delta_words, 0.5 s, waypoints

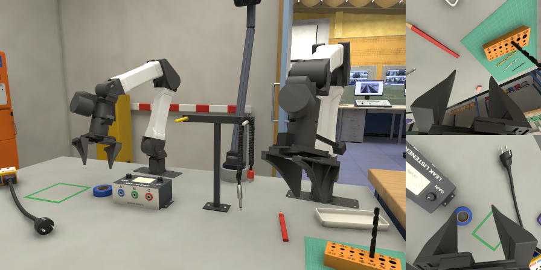R -311 225 801, -7 91 -41, -77 -31 -56, 74. L 222 222 546, -18 94 -28, 39 -19 -90, 71. Camera 336, 0 17 98, 100 0 0

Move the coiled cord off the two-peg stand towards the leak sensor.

R right 30 up 4 near 40 tipnear 13 ccw 18 tipleft 11 close 1 L left 12 up 9 away 16 tipaway 16 ccw 17 tipleft 6 close 3
